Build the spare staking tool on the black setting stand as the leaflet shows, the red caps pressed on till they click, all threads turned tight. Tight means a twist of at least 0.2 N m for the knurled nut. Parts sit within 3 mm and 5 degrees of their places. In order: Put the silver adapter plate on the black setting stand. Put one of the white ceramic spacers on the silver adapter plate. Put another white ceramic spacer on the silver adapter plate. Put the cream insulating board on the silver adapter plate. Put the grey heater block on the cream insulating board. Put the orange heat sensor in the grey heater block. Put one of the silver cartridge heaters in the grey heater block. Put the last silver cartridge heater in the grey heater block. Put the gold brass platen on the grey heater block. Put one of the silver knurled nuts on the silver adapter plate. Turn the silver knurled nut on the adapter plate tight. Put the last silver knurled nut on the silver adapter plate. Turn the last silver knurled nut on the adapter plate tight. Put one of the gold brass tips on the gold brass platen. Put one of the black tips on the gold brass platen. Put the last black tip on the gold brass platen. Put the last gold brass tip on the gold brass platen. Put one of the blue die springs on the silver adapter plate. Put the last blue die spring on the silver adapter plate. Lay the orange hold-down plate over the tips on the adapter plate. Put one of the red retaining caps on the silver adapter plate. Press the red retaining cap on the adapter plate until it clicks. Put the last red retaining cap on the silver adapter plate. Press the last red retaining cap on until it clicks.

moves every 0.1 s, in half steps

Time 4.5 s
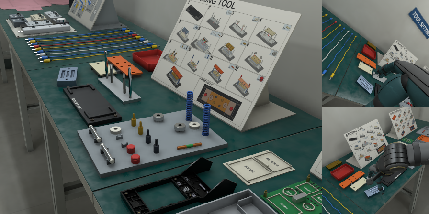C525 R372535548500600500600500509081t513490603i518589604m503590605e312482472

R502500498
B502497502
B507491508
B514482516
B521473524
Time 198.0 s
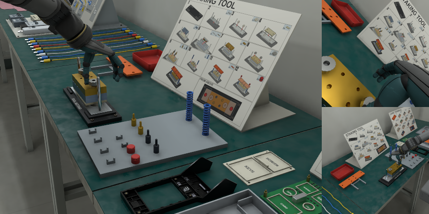C525 R461589478500600500589500545064t514499604i518576605m503576606e424513391

R527500520e516512515
R535500510t499507501
R534500497t497507501
R531500486t495506501
R522500475t493504500
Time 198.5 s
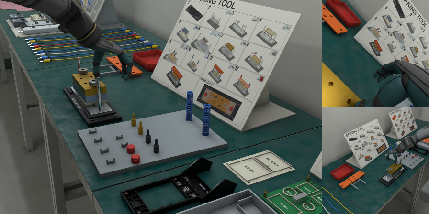C525 R467589479500600500589500545057t518507605i518576605m503576606e426515394

R513500468t492501500
R497502466t492498499
R486502469t493495499
R475502478t495493499
R468500489t498491499
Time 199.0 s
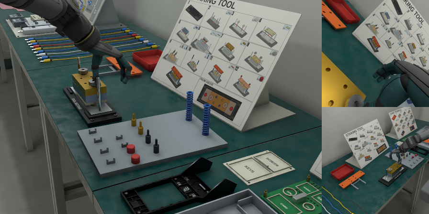C525 R466589474500600500589500545056t508507604i518576605m503576606e422514389

R468500501t501493500
R471500508500498500500t504499500i500498500m500498500
R471498508500486500500t505506500i500497500m500499499
R470496502500472500500t505511500i499495500m500498499
R476496497500460500500t504513500i499494500m500498499e476492481
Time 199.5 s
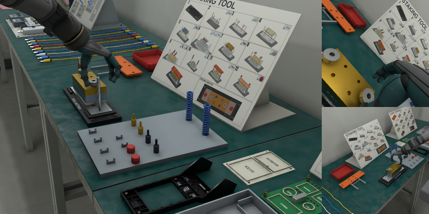C525 R459588474501600500585499553052t512508604i518572605m503574605e420513388

R485498496499456502500t502509500i500495500m500496500e476490481
R491500495499454502500t501509500i500493500m500494500e481488488
R495500496500454500500t500505500i500495500e484486491
R495500496500454500500t500507499i500494499m500495500
R497498497500456500500t500503500i500498500m500498500
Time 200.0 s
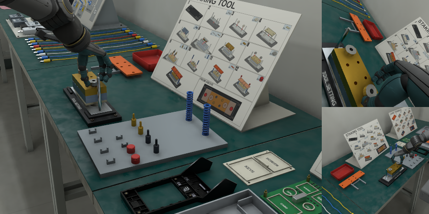C525 R457588473500600500562500578035t514518604i517563605m503567605e416510385

R497498495500456500500t500505499i500497500m500498500
R497498495500456500500e494516486
R500500494500454500500t500508498i500494499m500494499
R499500496500456500500t499495501i500501500m500496500
R499500498500468500500t499493501
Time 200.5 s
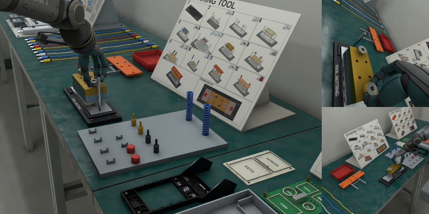C525 R456588472500600500535500594028t513520604i517561605m503563604e415514382

Rm500500501
Rt500497501
R500500500500498500500
hold
Rt500501500
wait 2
R502500501
Rt500506500i500495500m500494500
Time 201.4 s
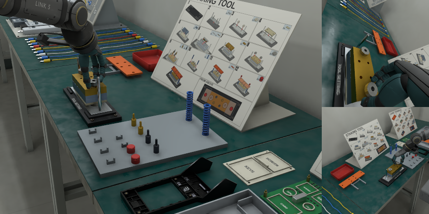C525 R456588472500600500530500595034t513516605i517563605m503563605e416516381

Ri500490500m500489500
Rt500506500i500490500m500495500
Rt500506500i500495500m500495500
Rt500505500i500501500m500500499
Rt500505498i500495498m500497499
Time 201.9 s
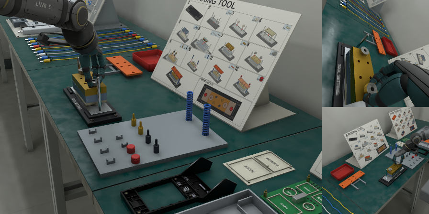C525 R456588472500600500530500595020t513524605i518557606m503556605e416516381

Rt501514495i500488496m500495498
Rt501516494i500485496m500493498
R500500500500514500500t501517494
R500500500500540500500i499486496e493440523
R500500500500562500500t502517494i498485495
R498500499500574500500t503520493i498484494m501494498e496440530
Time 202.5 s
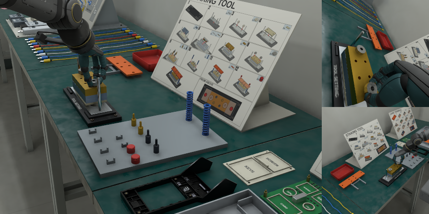C525 R456589472500600499547500588017t512525604i518555605m503553605e415509384

R498500499500578500500
R500500500502580501500t504522492i499482494m501492497
R500498500502582499500
R500500500501582498500
R500500500501582498500i499482493
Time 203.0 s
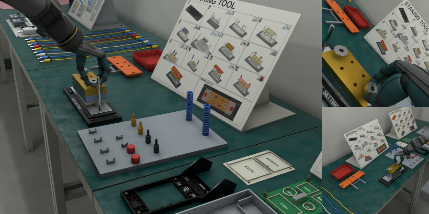C525 R456589472500600500587500549017t512525604i518556606m503553605e418508388

R500500500500582500500
R500500500500582500500
R500500500500582500500e548516564
R500500500500582500500t503520492i499484494m500494497
R500500500498580499500t504522491i499483494
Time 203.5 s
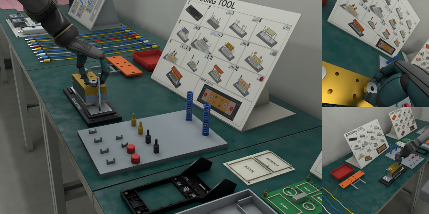C525 R456589472500600500600500492016t513525604i518555605m503553605e428511399

R500500500498566499500
R500498500498542499500t503516495i499487496m501497499
Rt502515495
hold
R501500498
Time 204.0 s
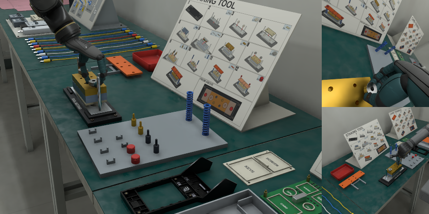C525 R456589472500600499593499462017t513524604i517555605m504553605e432512407

hold
Rt502512497i500490497m500497499
R501496498t500504499i500497499m500499499
Rt500499500i500501500m500501500
Rt500499500m500502500
R500496500500494500500t500499500i499502500m500502500
R500498500499464502500t500498500i500502500m500503500e486498469
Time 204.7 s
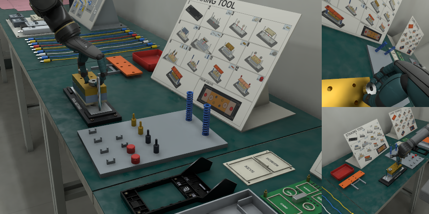C525 R456588472500600499593499463021t513522604i517557605m503555605e432512407

R500498500501428502500t500495500i500506500m500506500
R500498500502400501500t500494500m500507500
R501498498502390501500e437486407
R500500500501386498500i500501500
R500500500500386500500
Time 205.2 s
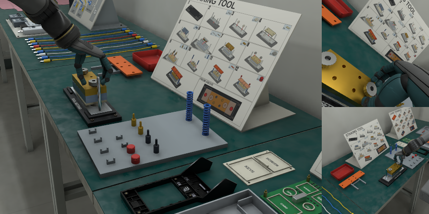C525 R456588472499600499597501526034t513516604i518563606m503562605e422509392

R500500500500386500500
R499500498502388501500
R502498499504398499500
R506494500504410499500
R510494503505424497500
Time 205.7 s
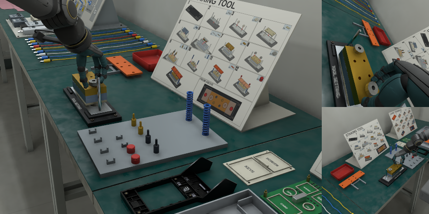C525 R456588472500600498546501589034t513516604i517563606m503562605e414504386

R505496504504448499500
hold
hold
hold
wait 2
R500502500
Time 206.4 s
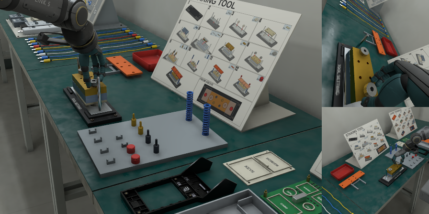C525 R456588472501600500530500595034t513516604i517563606m503562605e415513382

R499504502t500503500i500497500m500498500
Rt500509500i500494500m500492500
Rt500508500m500490500
Rt500504500i500494500m500496500
Ri500494500m500498500
Rt500507498i500495498
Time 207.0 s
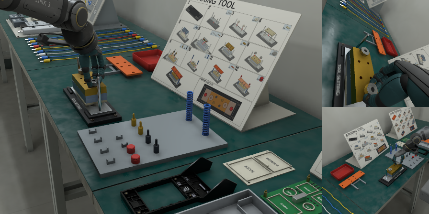C525 R456588473501600500530500595021t513522604i518556606m503556605e416513383

Rt501514496i500492497m500496498
Rt501515496i500491497m500495498
R500500500500504500500t501516495i500490497
R502500501500524500500
R502500499500546500500t501516495i499488497m501494498
R500500500500562500500e487400561
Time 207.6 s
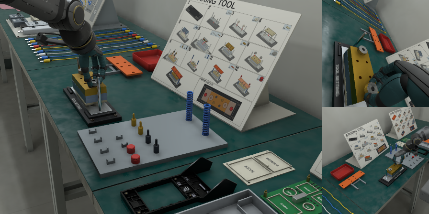C525 R456589472501600500541500591018t513525604i519556605m503554605e415506386

R498500499499568502500t502516495
R498500499499572502500
R500500500502576501500t504518494i499486495m500494498
R502498501502580499500t504520492i499484494m500492497
R502498501502582499500t505522492i498483494m500491497
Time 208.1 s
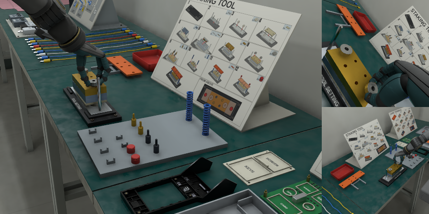C525 R456589472500600500581501559017t512525604i519555605m503554605e416501391

R502500501501582498500t504522491
R502500501500582500500t504520493i498485495m501493498
R500498500498582499500t503516495i499488497m501496499
R500498500500582500500e545516559
R500500500500580500500t502517494i499487496m500495498
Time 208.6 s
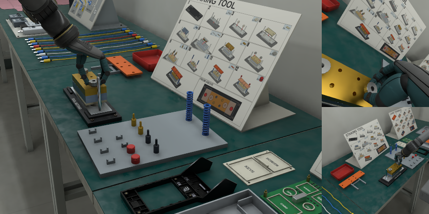C525 R456589472500600500600500503017t514525604i518556606m504554605e425505400

R500500500500580500500
R500500500498566499500t502516495i500488496
R500500500498542499500m501496498
hold
hold
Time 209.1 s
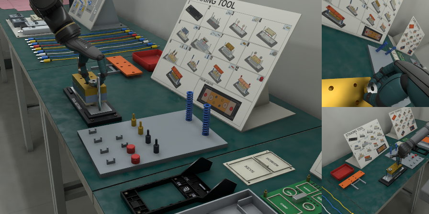C525 R456589473500600500593500464017t513524604i518555605m503554605e430507409

hold
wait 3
R501498498t501512497i499492498m500497499
R501496498t500503499i500498499m500499499
Rt500499500i500501500m500501500
R500496500500494500500t500499500i500501500m500501500
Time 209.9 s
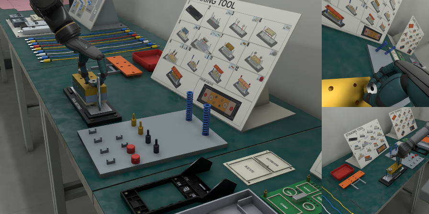C525 R456588472500600500593500463020t513523604i519557605m504555605e430507409

R500496500500464500500t500498500i500502500m500502500e485496466
R500498500500428500500t500498500i500502500m500503500
R501498498500402500500t500494500i500506500m500507500
R500498500500390500500t500494500i499505500
R500500500500386500500e441490416
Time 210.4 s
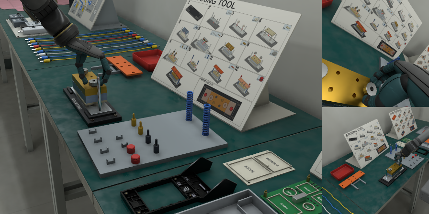C525 R456588472500600499599500510031t513518604i519562606m504561605e424504398

R500500500502386501500
R499500498501386502500
R499500498501388502500
R502498499502404499500e474448519
R508494502505422497500
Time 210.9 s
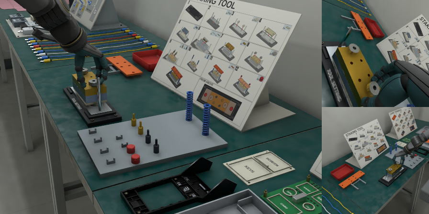C525 R455589472499600498566503575034t513516604i518563606m504563605e414498392

R510494503505434497500
R506496502504444499500
R502498501502462501500
hold
hold
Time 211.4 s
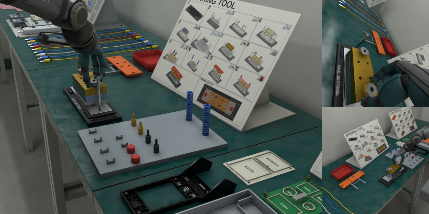C525 R456588472500600500530500595034t513516604i518563606m504563605e416509384

hold
hold
R500502500
R500504500t500503500i500496500m500498500
Rt500509500i500491500m500492500
R502502501t500502500i500497500m500499501
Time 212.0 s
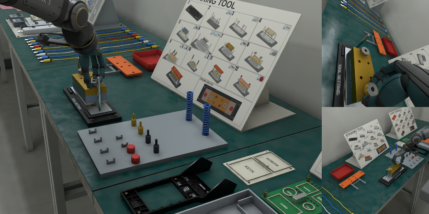C525 R456589472500600500529500596025t513520604i518558606m504559605e416510384

Rt500510498i500493498m500497499
Rt500502500i500498500m500497500
Rt500503500i500499500m500495500
Rt500497500i500501500
Rt500501500i500497500m499500500
Rt501512497i499491498m500498499
Rt501518495i499487497m500495498
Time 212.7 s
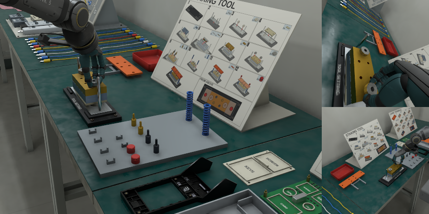C525 R456589472500600500530500596020t513523604i518556606m503555605e416510384

R501500498500504500500t501510498i500492498m500497499
R500500500500524500500t501512497i500490497m500497499
R502502501500546500500t501515495i500488496m500496498
R500500500500556500500t501516495e477368602
R498500499500554500500t502517494i499487495e480410577
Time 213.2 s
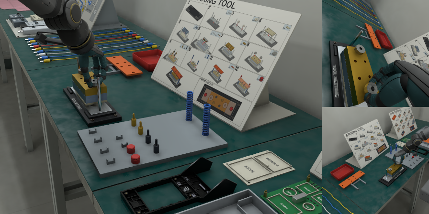C525 R456589472500600499548500588017t512524604i519555605m503554604e414496393

R498500499500548500500t503520493i498486495m500496499
R500500500500552500500t505521492i498485494m501495498e506518485
R502498499502562501500t506521492i499484494m501494498
R502498499502574499500i499483494
R502498501501580498500
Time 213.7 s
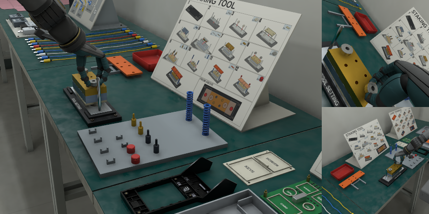C525 R456589472500600500579501561017t512526604i519556605m504554604e415496394

R502498501501582498500
R502498501500582500500
R502498501500582500500
R502498501500582500500
R502498499500574500500
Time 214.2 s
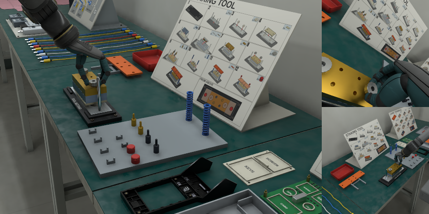C525 R456589472500600500600500506017t511525604i518555605m504554604e423500402

R501498498498558499500t506522492
R501498498498542499500
R501500498500532500500
R501500498500528500500t508523491
R501498498500492500500
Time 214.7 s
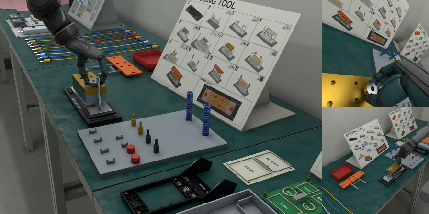C525 R456589472500600500596500473017t510525604i518554605m504554604e427501410

hold
Rt510523491
hold
hold
R500500500500510500500
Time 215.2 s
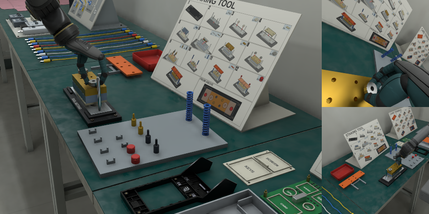C525 R456589472500600500598500481017t512525604i518555605m504554604e426501408

R500500500500520500500
R502500501500528500500
R502498501500530500500e515512521
R502498501500530500500
R500500500500528500500
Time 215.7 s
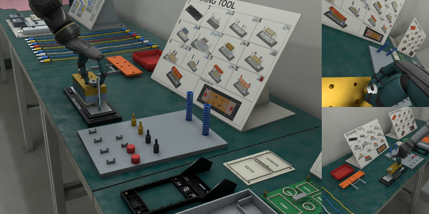C525 R456589472500600500594500466017t511525604i518555605m504554604e428502412

R500500500500522500500
hold
Rt511523490
hold
hold
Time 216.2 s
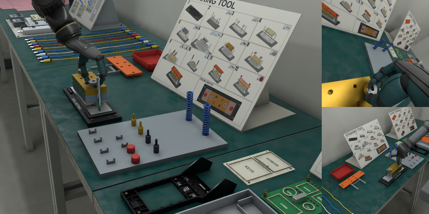C525 R456589472500600500590500456017t510525604i518555605m504554604e429503414

R502496499t506512497i499492498m500497499
Rt499500500i500499500m500499500
Rt500499500i500501500m500501500
R500496500t500499500i500502500m500502500
Rt501499500i500502500m500503500
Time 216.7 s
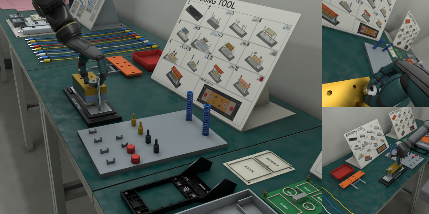C525 R456588472500600500590500456021t509522604i518556605m504555605e429503414

Rt501498500i500503500m500503500
Rt502493500i500506500m500506500
Rt502494500
Ri499503500
Rm500502500
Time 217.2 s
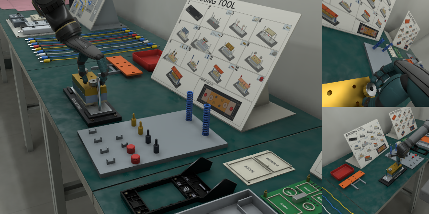C525 R456588472500600500590500455033t512516604i518562605m504562605e429503414

R502500501500478500500t501500500
R502500501500442500500e477488456
R501500498500410500500
R499498498500390500500
R499498498500384500500e442484412
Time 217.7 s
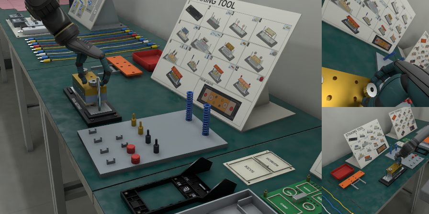C525 R456588473500600499600500496034t512516604i517562605m504563605e424500405

R498498499500382500500
R498500499500382500500
R499502498501382502500
R502498499502402501500
R506494500505438497500
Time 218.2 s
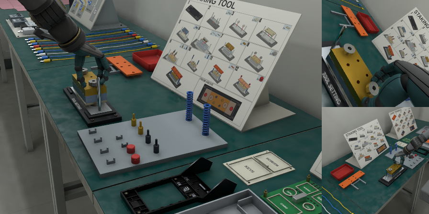C525 R455589472499600498570502572034t512516604i517562605m504563605e414494396

hold
hold
hold
hold
R502502499
R502504499t500502500i500497500m500498500
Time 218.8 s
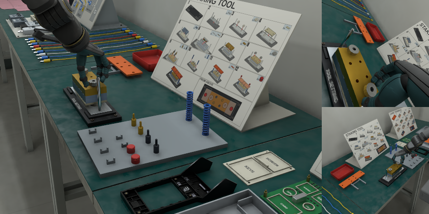C525 R456588472501600500561500580034t512516604i517562605m504563605e412491397

Rt500507500i500492500m500493500
Rt500502500i500498500m500499500
Rt501510499i500494499m500498500
Rt500502501i500499500m500497501
Rt500503500i501500500m500496500
